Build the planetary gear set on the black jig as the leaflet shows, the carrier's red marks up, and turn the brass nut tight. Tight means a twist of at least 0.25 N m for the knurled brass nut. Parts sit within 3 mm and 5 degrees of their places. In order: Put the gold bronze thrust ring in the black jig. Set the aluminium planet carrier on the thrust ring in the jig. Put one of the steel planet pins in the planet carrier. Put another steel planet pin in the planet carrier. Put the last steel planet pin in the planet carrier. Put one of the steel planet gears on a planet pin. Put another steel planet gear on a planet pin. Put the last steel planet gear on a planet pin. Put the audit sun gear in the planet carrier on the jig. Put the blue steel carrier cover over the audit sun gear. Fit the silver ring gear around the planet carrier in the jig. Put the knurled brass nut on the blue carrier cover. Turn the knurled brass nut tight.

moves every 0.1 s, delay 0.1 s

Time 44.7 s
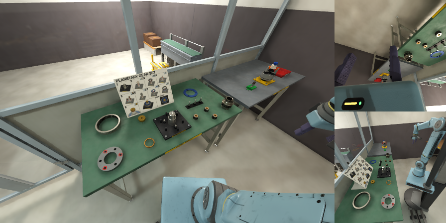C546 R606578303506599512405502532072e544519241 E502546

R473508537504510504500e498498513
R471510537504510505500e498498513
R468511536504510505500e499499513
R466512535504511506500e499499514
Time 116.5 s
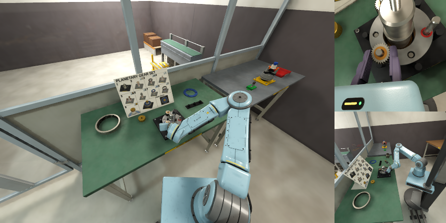C546 R504649370487558581599500516034e584588348 E502546

R500500500
hold
R500500500500499500510
R501500500500499500508
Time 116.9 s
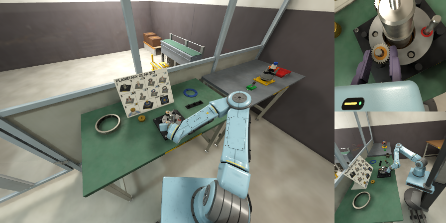C546 R504650370487558581599500516034e584589349 E502546

hold
R501500500
hold
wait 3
R500492499
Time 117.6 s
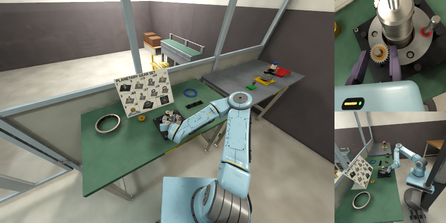C546 R504650370486558581599500516042e585589348 E502546

R500482498
R502471497500501500500
R504463499e509468482
R510457503e520471476
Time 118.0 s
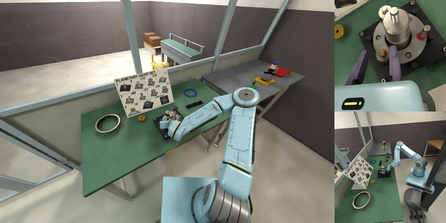C546 R505640369487557581599500516042e585581345 E502546

R519460508500501500503e528476472
R530479515500502500503e537496476
R539500521500503500500e543519482
R544512524500503500500e544531484
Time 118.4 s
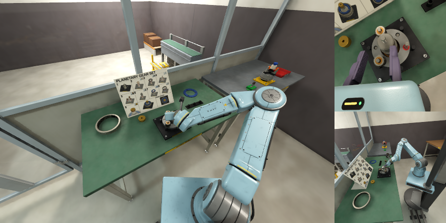C546 R515628374489558581599500514045e597573335 E502546

R544515523500503500500e541532483
R543517522500503500500e538531482
R543517522500503500500e534532481
R544517522500503500500e530532480
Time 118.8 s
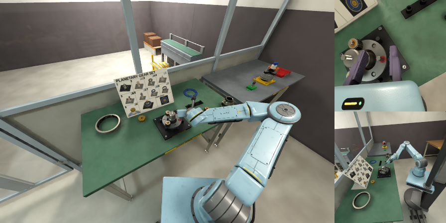C546 R532633383492558581600500510045e615586327 E502546

R543516522500503500500e527528479
R543516523501503500500e524526479
R543516522501503500503e522525479
R543516522500503500503e518523481
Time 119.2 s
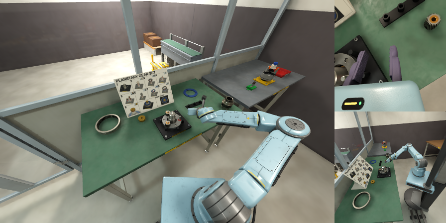C546 R554641394497557582600500504045e627599318 E502546

R544516523500504500500e515520483
R543517522500504500500e512518485
R542516522500503500500e510518487
R539514520500502500500
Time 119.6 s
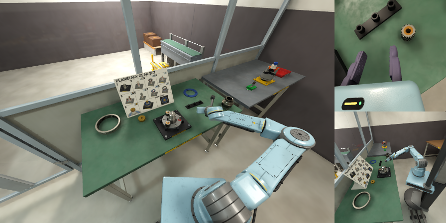C546 R573649404501558582600500499048e634608310 E502546

R533513517500502500500
R525509513500502500500
R516505508
R508503504
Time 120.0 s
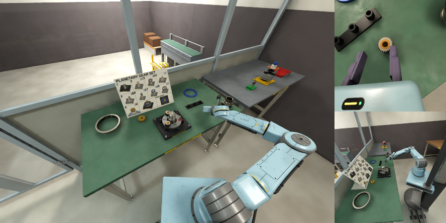C546 R586654411503558582600500496048e636612307 E502546

hold
hold
hold
R499503505
R499507510501501500497e496510508
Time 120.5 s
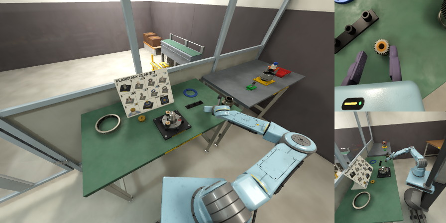C546 R587654412503558582600500496048e636613307 E502546

R499512512e497516507
R499514510e496516508
R500513506e498511505
R499512502500500500496
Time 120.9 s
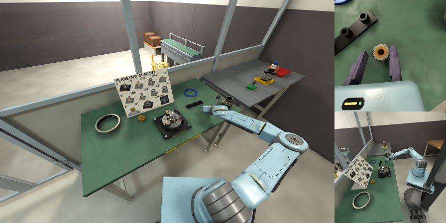C546 R587658416504557582600500495045e634618310 E502546

R498507501
R497501501
R498500500
hold
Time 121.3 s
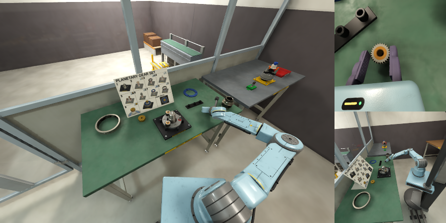C546 R586661417504557582600500495041e634620311 E502546

hold
R500500500500500500460
hold
hold
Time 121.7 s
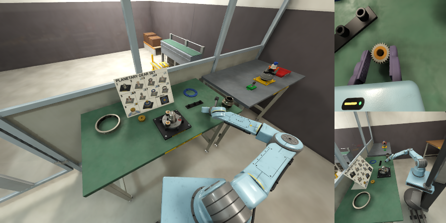C546 R586661417504557582600500495035e634620311 E502546

hold
hold
hold
hold
